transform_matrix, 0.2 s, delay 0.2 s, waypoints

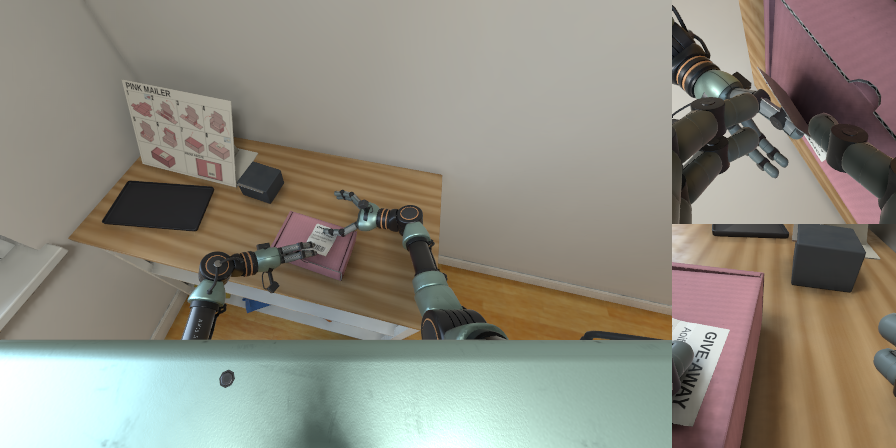R 551 7 99, 32 89 -31, 94 -29 16, 110, tips 0 -64 145, 12 63 146, -12 63 147. L 409 81 121, 39 -81 -43, 16 52 -84, 29, tips 0 24 146, 12 -23 147, -12 -23 147. Base. Head 0 60. Camera 120 0 770, 50 0 -86, 0 -100 0
right matrix: -0.052 0.945 0.323 0.551 0.342 -0.287 0.895 0.007 0.938 0.157 -0.309 0.099; gripper: 0.110; thumb: 0.000 -0.064 0.145; index: 0.012 0.063 0.146; middle: -0.012 0.063 0.147
left matrix: -0.905 0.163 0.392 0.409 -0.259 0.519 -0.814 0.081 -0.336 -0.839 -0.428 0.121; gripper: 0.029; thumb: 0.000 0.024 0.146; index: 0.012 -0.023 0.147; middle: -0.012 -0.023 0.147
base: 0.000 0.000 0.000
head: 0.001 1.042

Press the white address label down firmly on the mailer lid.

right matrix: -0.054 0.947 0.316 0.550 0.344 -0.279 0.897 0.006 0.938 0.157 -0.310 0.084; gripper: 0.109; thumb: 0.000 -0.063 0.145; middle: -0.012 0.062 0.146
left matrix: -0.918 0.130 0.375 0.409 -0.254 0.533 -0.807 0.081 -0.305 -0.836 -0.456 0.121; gripper: 0.030
